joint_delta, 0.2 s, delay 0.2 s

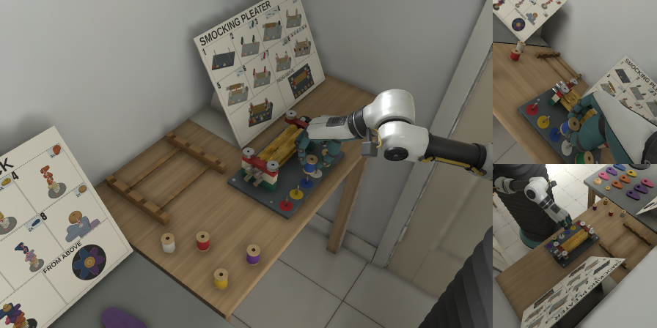R joints -5 12 107 -4 -58 22, 452 -320 91, 17 -5 -98, 95 -25 17, 19, tips 15 28 124, 24 61 125, 6 63 125, -10 43 56, -22 42 51. Torso joints 408. Base. Camera 536 402 789, 6 -70 -71, -99 -12 3

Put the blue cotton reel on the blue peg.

R499497492499510500485t502515496i498491497m501494498r500499500l500500500
